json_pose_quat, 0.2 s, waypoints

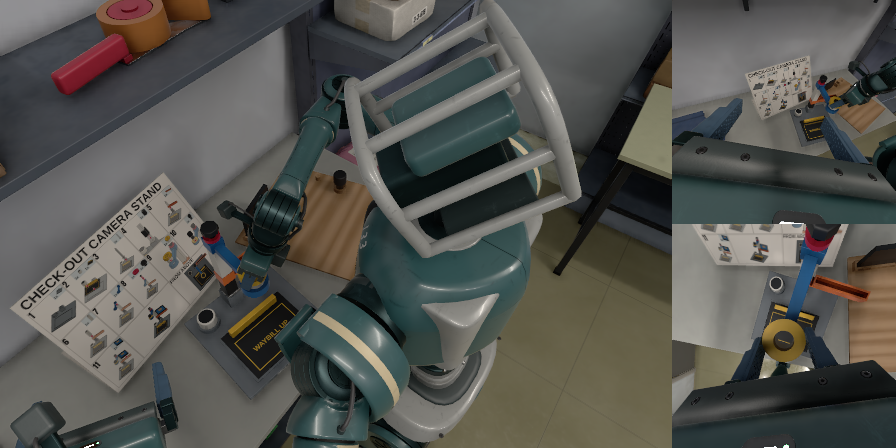R 333 126 295, 32 14 -94, 40 -92 0, 55. L 209 432 538, 80 -34 -50, -46 -88 -14, 110. Base. Camera -97 400 1039, 39 -49 -78, -79 -62 -1
{"right": {"position": [0.333, 0.126, 0.295], "rotation": [0.036, -0.963, -0.202, -0.176], "gripper": 0.055}, "left": {"position": [0.209, 0.432, 0.538], "rotation": [0.059, 0.832, -0.238, 0.498], "gripper": 0.110}, "base": [0.000, 0.000, 0.000]}

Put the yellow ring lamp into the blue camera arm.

{"right": {"position": [0.332, 0.126, 0.283], "gripper": 0.049}}
